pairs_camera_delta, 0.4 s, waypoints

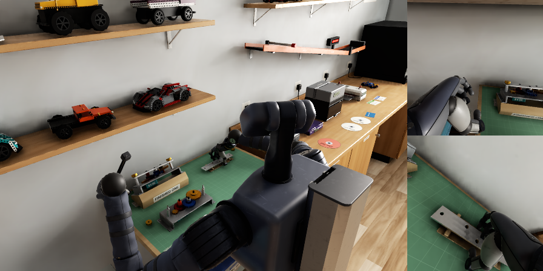R 79 151 1563, 2 89 45, -68 -32 66, 29, tips 16 17 107, 16 77 108, 6 43 74, -10 40 66, -22 39 60. L -309 205 1064, 26 45 85, 92 16 -36, 22, tips 16 -21 106, 17 -72 108, 6 -43 74, -10 -41 66, -21 -39 59. Base. Camera 848, -3 -89 -45

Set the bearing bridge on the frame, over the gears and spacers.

R: position x=+0 y=+1 z=+1 grip=-8 thumb thumb_x=+1 thumb_y=+6 thumb_z=-1 index index_x=+1 index_y=-5 index_z=+0 middle middle_x=+0 middle_y=+0 middle_z=+0 ring ring_x=+0 ring_y=+0 ring_z=+0 little little_x=+1 little_y=+0 little_z=-1 | L: position x=+0 y=+0 z=+0 grip=+1 thumb thumb_x=+0 thumb_y=+0 thumb_z=+0 index index_x=+0 index_y=+0 index_z=+0 middle middle_x=+0 middle_y=+0 middle_z=+0 ring ring_x=+0 ring_y=+0 ring_z=-1 little little_x=+0 little_y=+0 little_z=+0 | base forward=+0 left=+0 turn_left=+0.0
